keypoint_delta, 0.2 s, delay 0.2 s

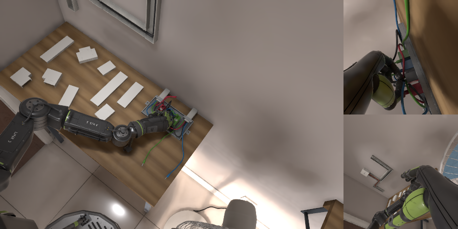R 35 659 -74, -68 1 73, 73 1 68, 96, tips 15 -12 123, 21 106 124, 4 106 125, -13 107 122, -28 104 102. L 83 995 466, 32 33 89, -95 8 32, 0, tips 14 -39 107, 19 -55 109, 6 -45 63, -10 -43 56, -22 -41 51. Base. Camera 1043, 10 90 41, 99 -11 0

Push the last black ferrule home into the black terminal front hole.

R501500501 L501496502491509498504509494t504509501i499491498m500501510r500503509l501502505 B500500500
